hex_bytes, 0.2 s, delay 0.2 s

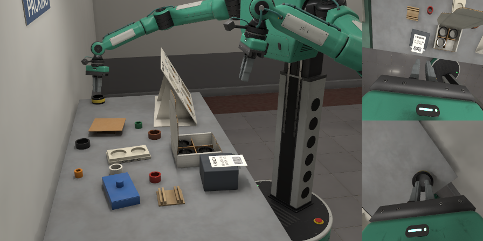R -441 624 1959, -7 98 -20, -93 0 36, 13. L 188 343 1191, -21 98 -3, -13 0 99, 15. Base. Camera 1494, -1 38 93, 100 2 0

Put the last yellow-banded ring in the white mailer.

7DB7FF8AA800800800E26800800800800800800DC3800800800
